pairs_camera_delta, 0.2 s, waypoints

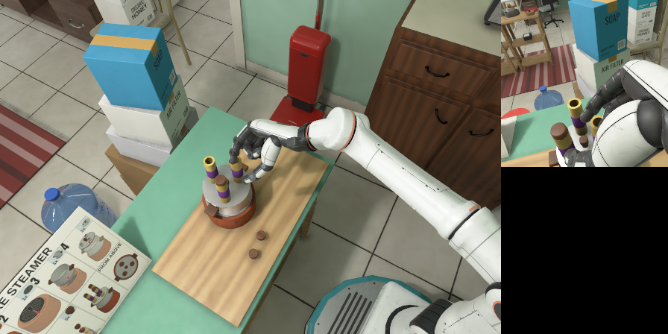R -24 2 894, -54 68 49, -51 -73 45, 28, tips 21 33 176, 21 101 178, 9 62 103, -14 57 93, -30 56 83. Camera 1090, -5 -50 -87

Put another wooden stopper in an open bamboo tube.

position x=+37 y=+16 z=+15 rotation rx=-0.6 ry=-0.4 rz=-0.1 grip=-1 thumb thumb_x=+0 thumb_y=+0 thumb_z=+0 index index_x=+0 index_y=-1 index_z=+0 middle middle_x=+0 middle_y=+0 middle_z=+1 ring ring_x=+0 ring_y=+0 ring_z=+1 little little_x=+0 little_y=-1 little_z=+1
